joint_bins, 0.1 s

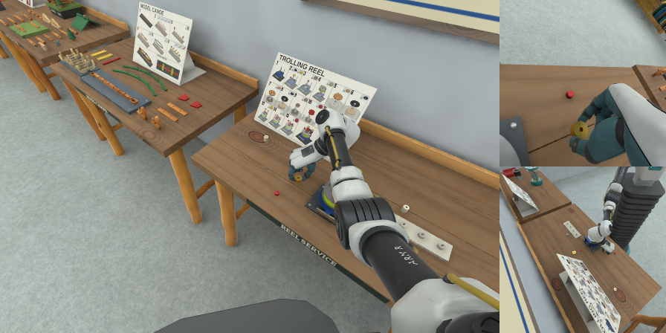R joints 42 16 53 49 -96 -88, 542 -272 901, 1 0 -100, 12 99 0, 11, tips 15 28 124, 15 64 126, 6 45 63, -10 42 56, -22 42 51. Torso joints 455. Base. Camera 70 -17 1554, 64 -11 -76, -18 -98 0

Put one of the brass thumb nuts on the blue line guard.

124 137 145 137 122 141 0 128 128 128 128 128 128 128 128 128 128 128 128 128 128 128 128 128 128 128
